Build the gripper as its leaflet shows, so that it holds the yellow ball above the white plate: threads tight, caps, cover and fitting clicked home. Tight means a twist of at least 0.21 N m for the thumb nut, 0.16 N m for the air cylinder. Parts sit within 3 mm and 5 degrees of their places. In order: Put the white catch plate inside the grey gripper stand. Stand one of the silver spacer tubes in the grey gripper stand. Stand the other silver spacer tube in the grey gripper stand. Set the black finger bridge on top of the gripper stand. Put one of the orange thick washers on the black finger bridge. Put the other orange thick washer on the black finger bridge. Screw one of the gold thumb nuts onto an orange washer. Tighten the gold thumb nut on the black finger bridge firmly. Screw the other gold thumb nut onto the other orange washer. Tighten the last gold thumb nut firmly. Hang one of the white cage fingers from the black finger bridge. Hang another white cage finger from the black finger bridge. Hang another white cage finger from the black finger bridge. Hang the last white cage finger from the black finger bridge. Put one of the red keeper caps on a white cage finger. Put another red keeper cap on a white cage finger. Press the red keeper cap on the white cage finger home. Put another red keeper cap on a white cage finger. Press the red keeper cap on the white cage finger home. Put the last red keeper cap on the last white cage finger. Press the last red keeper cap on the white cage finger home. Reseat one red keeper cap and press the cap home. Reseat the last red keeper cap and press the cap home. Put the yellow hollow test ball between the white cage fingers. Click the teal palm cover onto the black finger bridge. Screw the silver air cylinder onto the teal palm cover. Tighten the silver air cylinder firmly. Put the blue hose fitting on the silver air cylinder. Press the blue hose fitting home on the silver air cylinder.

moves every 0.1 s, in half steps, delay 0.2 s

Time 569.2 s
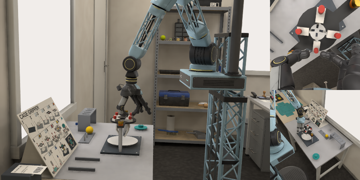C509 R496598655499600500572500570029t500473657i530622659m500526660r470622659e554427648

R494510495i500501499
R501516502r500501499
R501518502r500504497
hold
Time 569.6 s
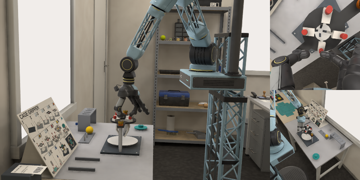C509 R494599654500600501572500570028t500472658i530624657m500524658r470622660e553429646

Rm500501504r500501498
R499510498m500502505
hold
Rm500503506r500501500
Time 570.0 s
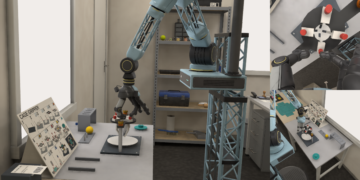C509 R495600654500600501572499570028t500472658i530625657m500524657r470624657e552430646

Rm500503507r500500501
Rr500500501
R499512498m500504508
R499514498
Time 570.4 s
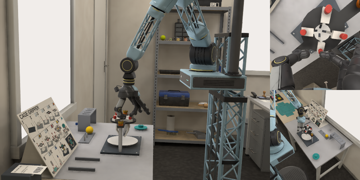C509 R495600654500600501572499570027t500472658i530625657m500523658r470625657e552430646

Rm500505508r500501499
Rm500506508
Rm500507508
hold
Rm500508509
hold
Rm500509509
R499510498
R499500498m500510509
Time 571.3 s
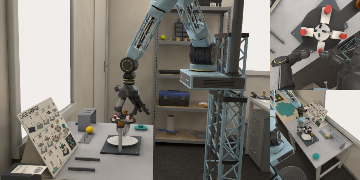C509 R495600654500600501572499570027t500472658i530625657m500523659r470623658e553430646

R500482500
R501468502m500510507
R501474502m500505502
Rm500495495
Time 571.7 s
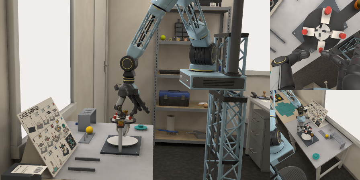C509 R494596654500600501572500570036t500472658i530625657m500532667r470623658e555427647

Rm500493493
Rm500494494
hold
R495496506500496500500t500497500m500502499
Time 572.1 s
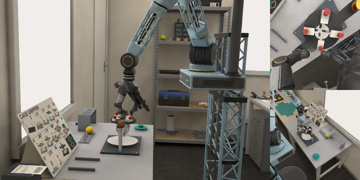C509 R494594654499600501571500570030t500472658i530625657m500526661r470623658e556426648

R479488522500484500500t500493500m500506500
R462486539500468500500t500491500m500509500
R444494556500454500500
R433504564500444500500
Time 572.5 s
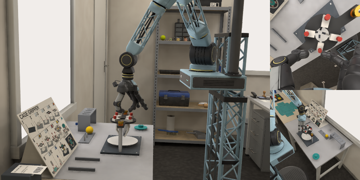C509 R490592658499600501562500578040t500467658i530625657m500531660r470623658e553425652

R431510568500438500500m500501500
R435514566500434500500
R438516563500432500500
R439520562500428500500
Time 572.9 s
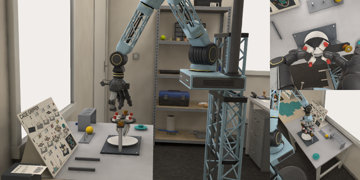C509 R476594672499600500522500598048t500463658i530625657m500535660r470623658e537426664

R439522562500426500500
R438524563500426500500
R437528562498424501500
R438532563498422501500e438530573
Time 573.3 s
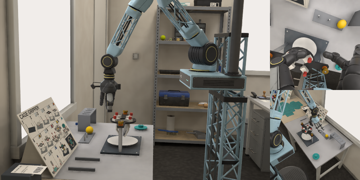C509 R463599685500600500467500595048t500463658i530625657m500535660r470623658e523430679

R433536567500420500500e438536576
R431544568501416502500e434544584
R429554572500416503500e433554590
R429568572498418501500
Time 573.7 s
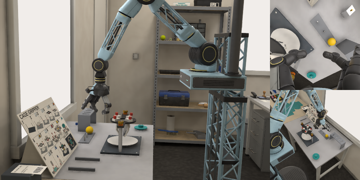C509 R449607699501600500419500559048t500463658i530625657m500535660r470623658e509438696

R441574561500428500500
R461570538500448500500
R482552516500470503500
R494526505500488503500
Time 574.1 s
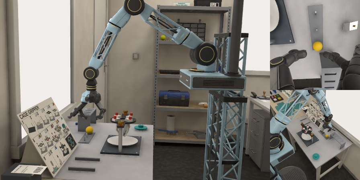C509 R437622712502600499401502510048t500463658i530625657m500535660r470623658e496452711

hold
hold
hold
hold
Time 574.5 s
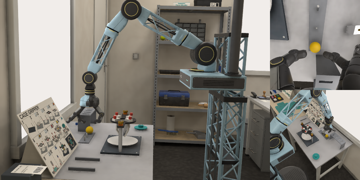C509 R436625712501600499400501505048t500463658i530625657m500535660r470623658e494455713

R500516503
R499532506
R498540504
R497538502
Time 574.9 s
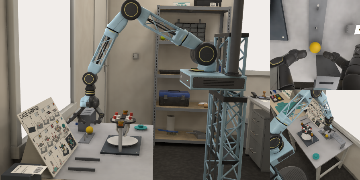C509 R436629713501600499400501505048t500463658i530625657m500535660r470623658e493458713

R500536500
R500536500
R500528500
R500518500
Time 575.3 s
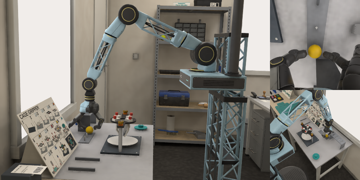C509 R436636713501600499400501505048t500463658i530625657m500535660r470623658e489464713

R500506500
hold
hold
Rt500503500m500497500
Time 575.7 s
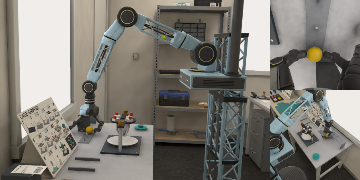C509 R436639713501600499400501505048t500463658i530625657m500535660r470623658e489466713

Rt500507500m500493500
Rt500510500m500495500
Rt500498500m500499499
Rt500499499i500498502m500496498r500500499
R498502501t500501498i500493506m500491496r500496503
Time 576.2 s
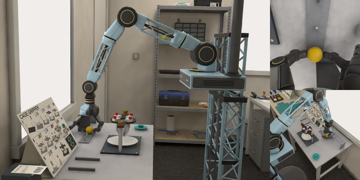C509 R436639713501600499400501505041t500467659i530625657m500532661r470623658e489466713

Rt500505498m500490496r500493506
Ri500492506m500492497r500493505
Rt500507498i500492506m500490498r500495504
Ri500492506r500495503
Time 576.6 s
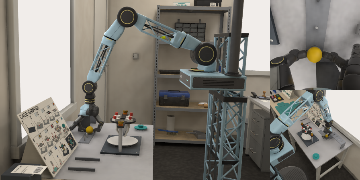C509 R436639713501600499400501505041t500465658i530619662m500530659r470615665e489466713

Ri500492505r500493504
Ri500492505m500490497
Ri500492505r500493504
Ri500492505r500493504
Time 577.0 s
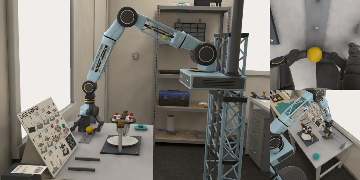C509 R436639713501600499400501505040t500466658i530608669m500530660r470607670e489466713

hold
R500488500r500495502
R500466500
R506432495r500497501
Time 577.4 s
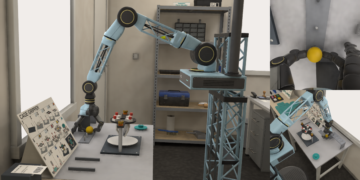C509 R436639713501600499400501505040t500466658i530600674m500530660r470600674e489465713

R519400485r500497501
R535386470
R551390458
R562402447
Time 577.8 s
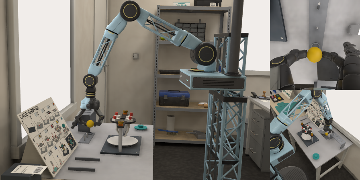C509 R438623711500600499400500505040t500466658i530600675m500530660r470596676e498449711

R573414438
R583426431
R589438426
R592450423
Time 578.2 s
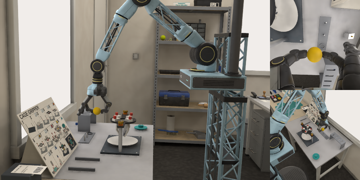C509 R452602699499600499400500505040t500466658i530600675m500530660r470595676e513431703

R594458419500502497500
R598470417
R600484417
R585504430499500498500
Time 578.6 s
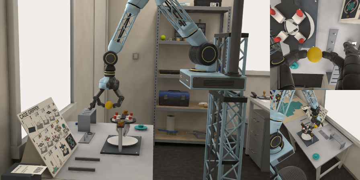C509 R471592683500600500400500506040t500466658i530600675m500530660r470595676e528420693

R558524450
R532528473
hold
hold
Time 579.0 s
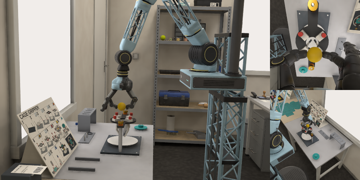C509 R487594670500600500400500506040t500466658i530600675m500530660r470595676e533419685

hold
R500500500
R500510500
R500524500
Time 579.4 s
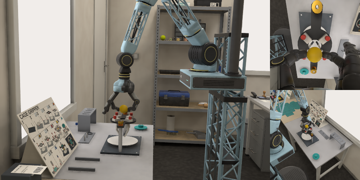C509 R488595669500600499400500506040t500466658i530600675m500530660r470595676e532419685

R499536498
R499540498
R500534500
R501524502
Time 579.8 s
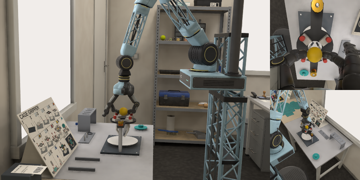C509 R488600669501600499400501506040t500466658i530600675m500530660r470595676e527424683

R500516500
R500506500
hold
hold
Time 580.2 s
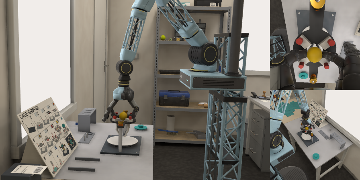C509 R488605669501600499400501506040t500466658i530600675m500530660r470595676e525427682

hold
Rt500503499m500495499
Rt500500499m500499500
Rt500499500m500501500
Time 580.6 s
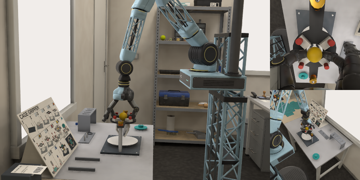C509 R488605669500600499400501506040t500466658i530600675m500530660r470595676e525426682

Rt500499500
Rt500499500m500501499
Rt500499500
Rt500497501m500503499
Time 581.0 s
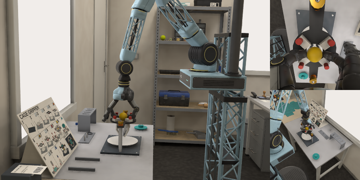C509 R488605669500600499400501506044t500464658i530600675m500532660r470595676e525426682

Rt500497501m500503500
Ri500503498r500504498
Rt500500499i500514491r500515492
Rt500501499i500515490r500517491
